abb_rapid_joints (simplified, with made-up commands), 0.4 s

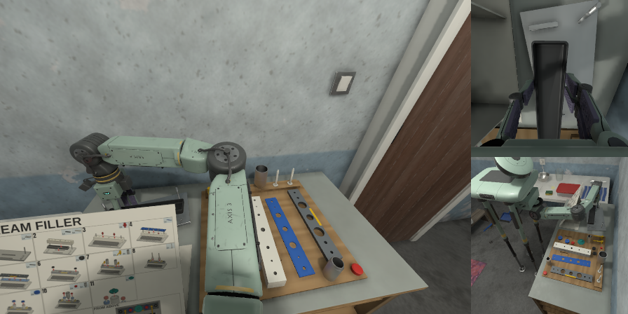R joints 12 103 -87 92 -77 93 -12, 671 307 892, 0 0 -100, 100 4 0, 55. Torso joints 612. Base. Head -9 34. Camera 244 -13 1361, 82 -12 -55, -15 -99 0
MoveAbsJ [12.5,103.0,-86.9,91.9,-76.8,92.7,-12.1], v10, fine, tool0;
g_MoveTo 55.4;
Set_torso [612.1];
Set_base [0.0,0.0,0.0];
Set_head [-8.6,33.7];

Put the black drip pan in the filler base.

MoveAbsJ [8.6,101.4,-88.3,90.1,-78.6,91.7,-18.0], v100, fine, tool0;
g_MoveTo 51.5;
Set_base [-0.1,-0.2,0.0];
